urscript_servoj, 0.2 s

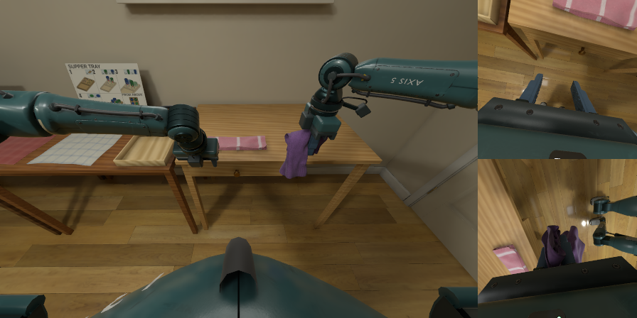R joints 111 43 -107 97 -75 86 -40, 479 -207 293, 0 0 -100, -100 -1 0, 14. L joints 103 35 -107 114 72 -73 82, 478 110 236, 40 -1 -92, -1 -100 0, 56. Torso joints 343. Base. Head 0 43. Camera 112 0 595, 73 0 -68, 0 -100 0
servoj([1.9402, 0.7545, -1.8728, 1.6917, -1.3103, 1.4955, -0.6906]) # right
rq_move(223) # right
servoj([1.7998, 0.6130, -1.8679, 1.9904, 1.2637, -1.2675, 1.4365]) # left
rq_move(125) # left
set_torso([0.343])
set_base([0.000, 0.000, 0.0000])
set_head([-0.0011, 0.7513])

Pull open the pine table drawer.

servoj([1.9400, 0.7545, -1.8729, 1.6908, -1.3100, 1.4954, -0.6891]) # right
rq_move(234) # right
servoj([1.7891, 0.5992, -1.8699, 1.9733, 1.2566, -1.2618, 1.4369]) # left
set_head([-0.0007, 0.7497])
